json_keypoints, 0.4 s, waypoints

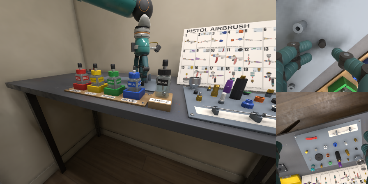R 352 -119 260, 0 0 -100, 0 100 0, 126, tips 0 -75 146, 12 74 147, -12 74 147. L 505 264 43, 0 0 -100, -63 -78 0, 31, tips 0 24 146, 12 -24 147, -12 -24 147. Base. Head 34 20. Camera 169 52 122, 77 53 -35, 56 -83 0
{"right": {"points": [352.1, -119.1, 379.6, 352.1, -192.1, 259.6, 352.1, -46.0, 259.6], "thumb": [0.0, -74.9, 145.6], "index": [11.5, 73.6, 146.7], "middle": [-11.5, 73.6, 146.7]}, "left": {"points": [505.0, 263.9, 163.4, 488.6, 244.3, 43.4, 520.7, 284.1, 43.4], "thumb": [0.0, 24.4, 145.8], "index": [11.5, -23.9, 146.9], "middle": [-11.5, -24.0, 146.8]}, "base": [0.0, 0.0, 0.000], "head": [0.599, 0.353]}

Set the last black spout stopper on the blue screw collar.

{"right": {"points": [352.3, -118.9, 379.5, 352.3, -191.9, 259.5, 352.3, -45.8, 259.6]}, "left": {"points": [504.8, 264.2, 144.2, 493.8, 251.2, 24.2, 515.0, 277.5, 24.2], "thumb": [0.0, 15.1, 145.8], "index": [11.5, -14.7, 146.9], "middle": [-11.5, -14.8, 146.9]}, "base": [-0.2, -0.1, 0.000]}
